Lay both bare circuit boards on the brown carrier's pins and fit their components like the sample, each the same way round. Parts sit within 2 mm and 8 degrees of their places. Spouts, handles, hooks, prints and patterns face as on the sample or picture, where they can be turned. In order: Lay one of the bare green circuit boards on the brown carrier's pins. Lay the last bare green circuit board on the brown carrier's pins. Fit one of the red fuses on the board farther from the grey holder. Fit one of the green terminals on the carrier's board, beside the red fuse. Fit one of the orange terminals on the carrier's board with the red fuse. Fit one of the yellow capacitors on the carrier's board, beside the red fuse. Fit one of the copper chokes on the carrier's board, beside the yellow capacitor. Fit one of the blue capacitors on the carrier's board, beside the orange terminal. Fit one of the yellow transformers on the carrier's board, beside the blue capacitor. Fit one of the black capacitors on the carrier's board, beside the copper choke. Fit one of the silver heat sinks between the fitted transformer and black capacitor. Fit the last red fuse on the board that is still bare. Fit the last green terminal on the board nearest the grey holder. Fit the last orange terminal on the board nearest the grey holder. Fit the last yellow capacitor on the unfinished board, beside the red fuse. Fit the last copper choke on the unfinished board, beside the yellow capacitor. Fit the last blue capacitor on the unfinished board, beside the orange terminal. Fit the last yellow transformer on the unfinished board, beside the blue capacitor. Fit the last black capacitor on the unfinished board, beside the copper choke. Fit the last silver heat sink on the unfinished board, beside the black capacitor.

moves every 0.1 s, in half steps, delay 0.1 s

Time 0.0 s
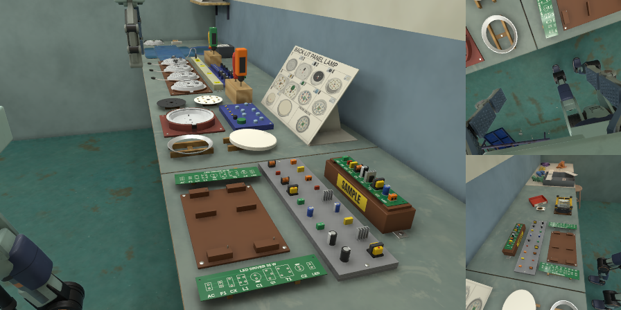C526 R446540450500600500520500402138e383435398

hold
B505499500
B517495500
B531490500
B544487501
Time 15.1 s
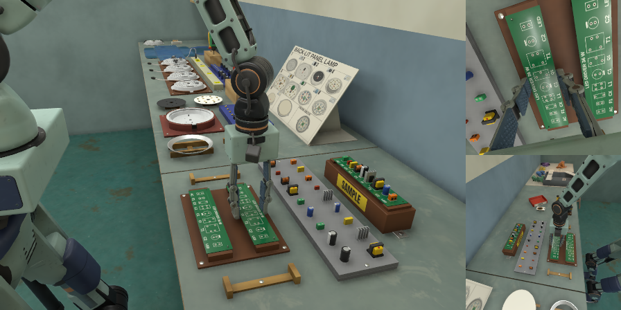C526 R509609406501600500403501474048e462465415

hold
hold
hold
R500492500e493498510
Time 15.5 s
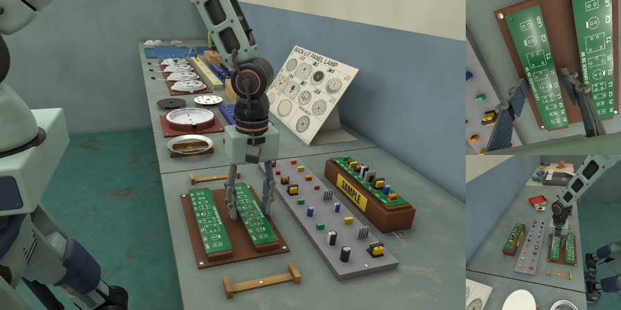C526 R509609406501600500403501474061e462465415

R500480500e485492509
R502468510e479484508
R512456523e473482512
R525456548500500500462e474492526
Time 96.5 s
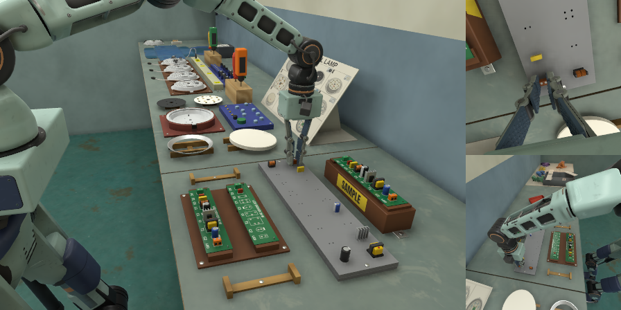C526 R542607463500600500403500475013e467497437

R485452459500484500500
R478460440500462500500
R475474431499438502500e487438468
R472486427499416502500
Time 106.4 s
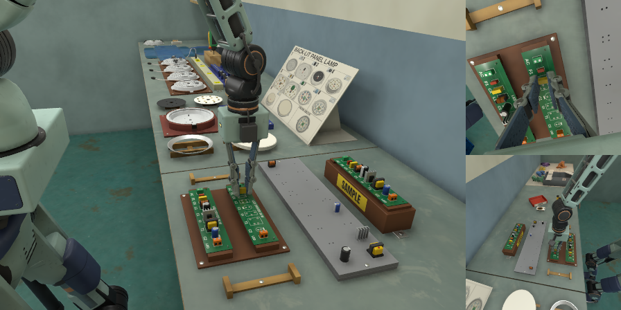C526 R505604420501600500597499525016e464459395

R500512500
R500516500
hold
hold
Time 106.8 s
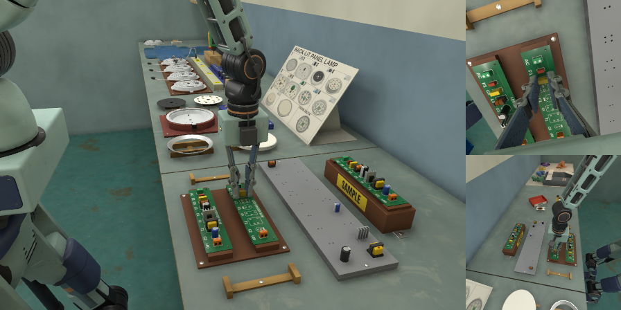C526 R505606420501600500597499525016e465460396

hold
R500502500500500500516
hold
hold
hold
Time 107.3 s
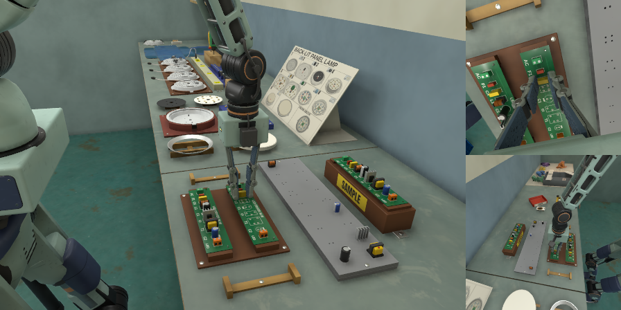C526 R505606420501600500597499525025e466461396

hold
hold
R500496500
R500486500
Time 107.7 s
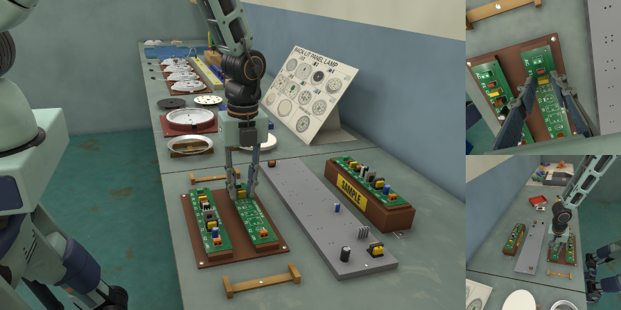C526 R505606420501600500597499525032e466461396

R504472506
R511462520
R523466543
R538476569
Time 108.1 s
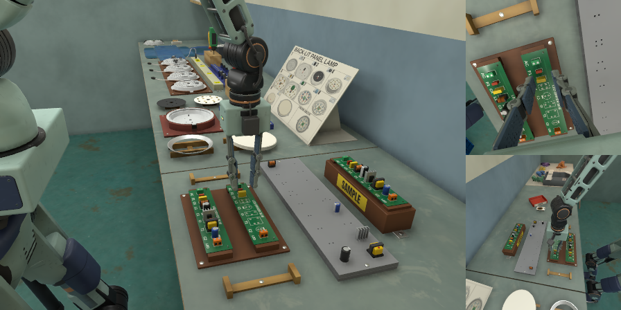C526 R507600423501600500597499525033e463458395

R548486590e512528549
R553492599
R550500596
R549504589
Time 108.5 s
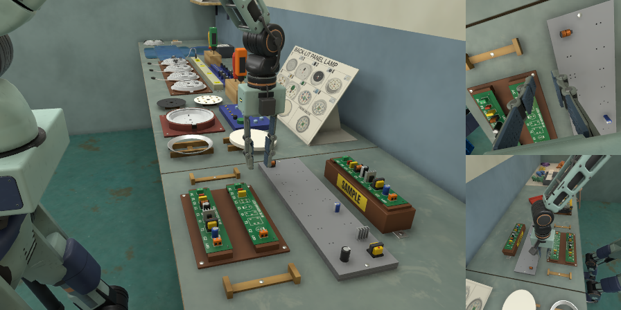C526 R517597442500600500597500525032e465463404

R543510577
R533516560
R522520540
R511520520
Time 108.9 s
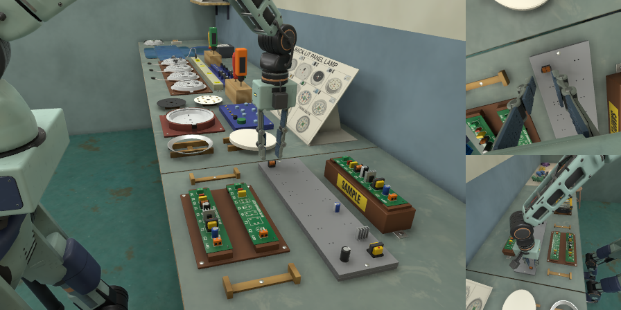C526 R525600458500600500597500525032e470474413

R504514506
hold
hold
hold
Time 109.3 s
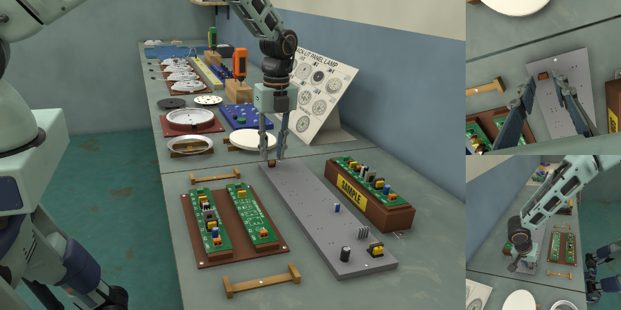C526 R526602459500600500597500525032e472478415

R500514500
R500526500
R500526500
R500518500
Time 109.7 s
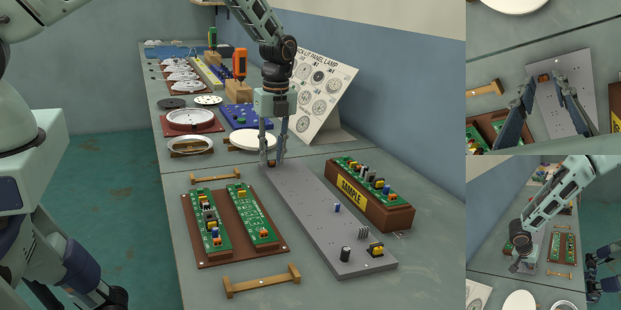C526 R526606459500600500597500525033e472479416

hold
hold
R500500500
R500500500500500500479
hold
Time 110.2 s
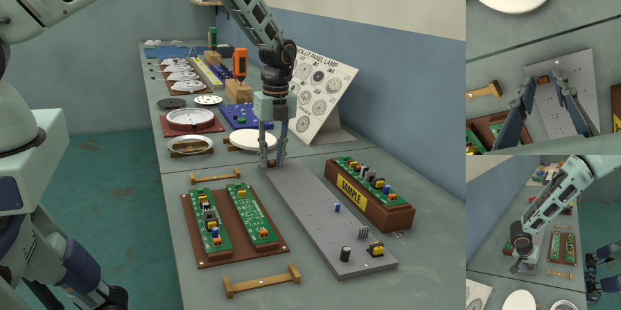C526 R526607459500600500597499525032e473480416

hold
hold
hold
hold
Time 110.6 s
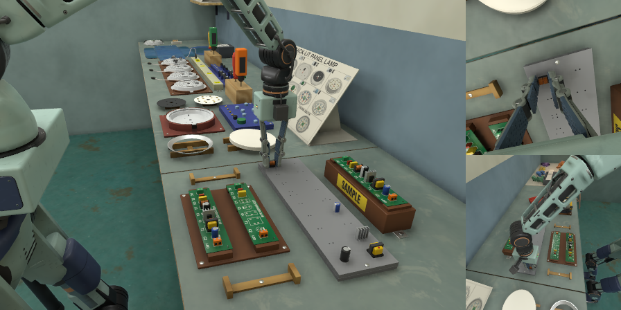C526 R526607459500600500597499525020e473480416

hold
hold
R500488500
R497472497
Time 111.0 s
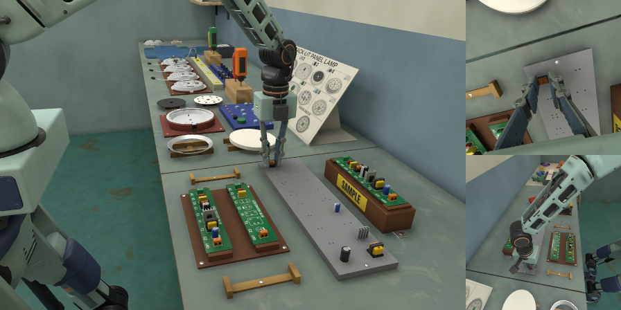C526 R526607459500600500597500525019e473480416

R491458481
R482450460
R469458430
R460470406
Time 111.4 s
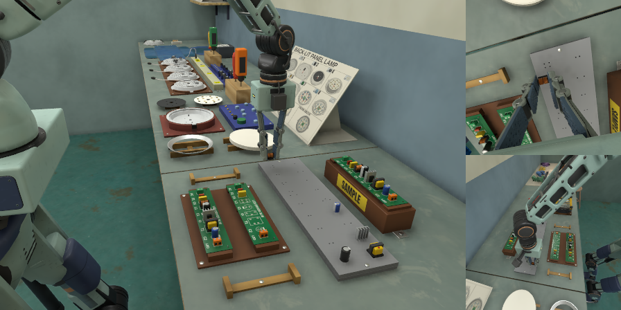C526 R523598453501600501597499525019e470473412

R454484395
R451496392
R452506394
R456514405
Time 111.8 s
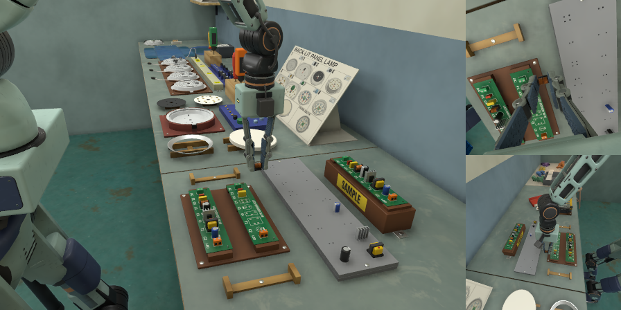C526 R513595430501600501597499525019e464460400

R466526427
R476534449
R488532473
R496524489
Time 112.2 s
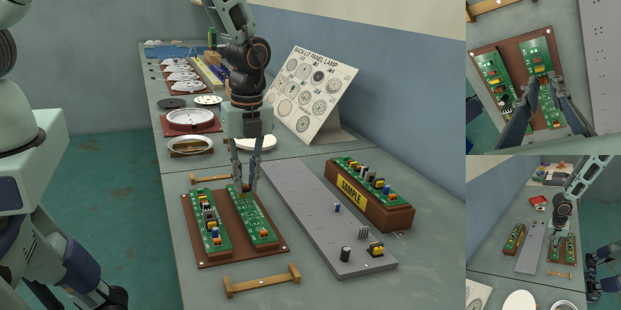C526 R506601416501600500597499525019e463457392

R500512500
hold
hold
hold
R500502500
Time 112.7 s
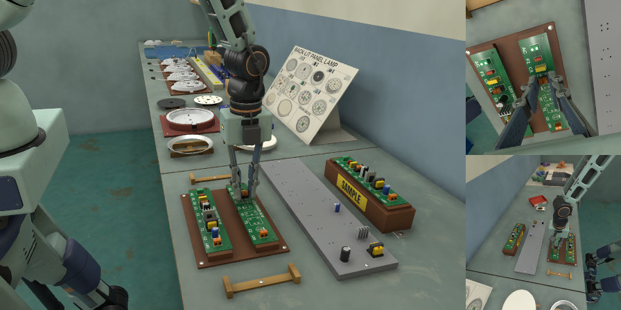C526 R506603415501600500597499525019e464459393

R500506500
R500512500
R502516501
hold
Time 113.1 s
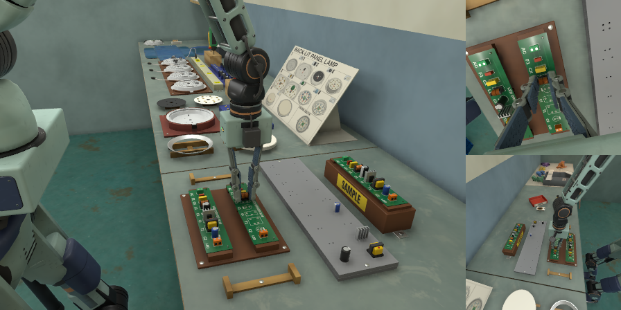C526 R506605415500600500597500525019e465459393

R500504500
hold
hold
R500502500500500500510
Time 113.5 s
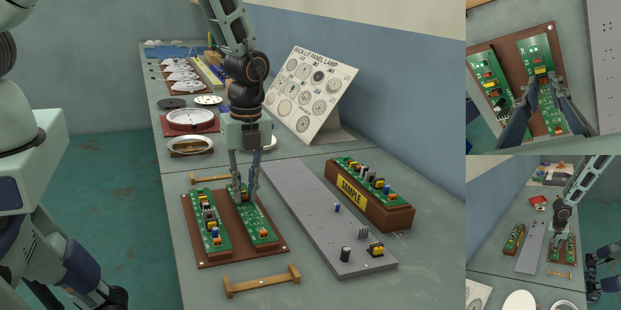C526 R507606415501600500597499525019e466460393

R500502500500500500509
hold
hold
R500492500
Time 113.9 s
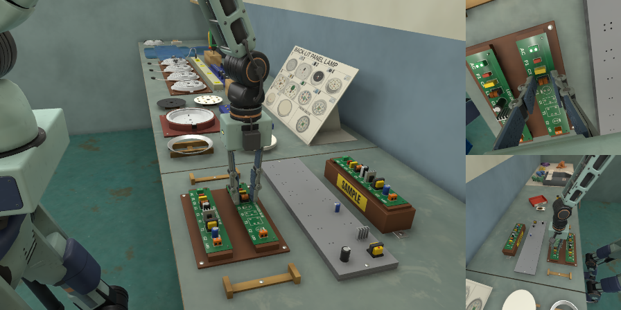C526 R506606415501600500597499525028e466460393

R500480500
R510468498
R526464496
R556468491
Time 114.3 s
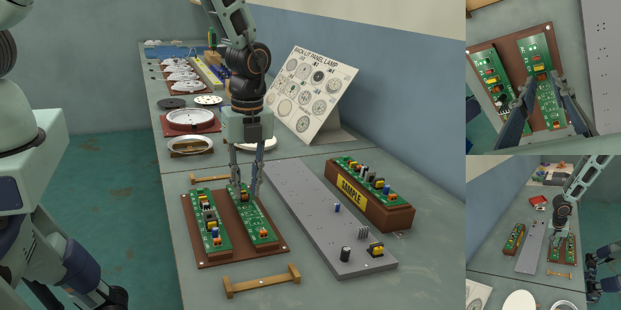C526 R508601415501600500597499525028e464458392

R586480487
R610490482499500502496
R619496481500500500500
R619500481
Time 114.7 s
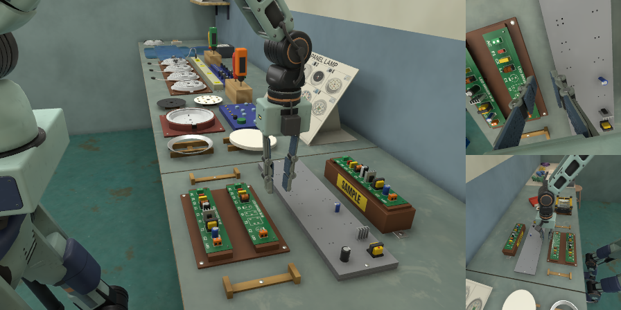C526 R528597412500600500597500525025e469463388

R615504482
R602508485501500498500
R584514488
R556518491
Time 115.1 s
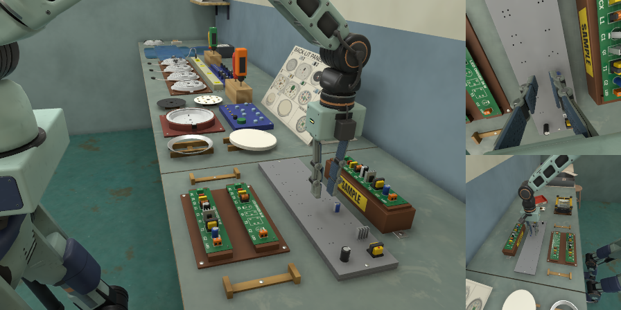C526 R551598409499600500597501525024e480478386

R528518495
R512514498
hold
hold
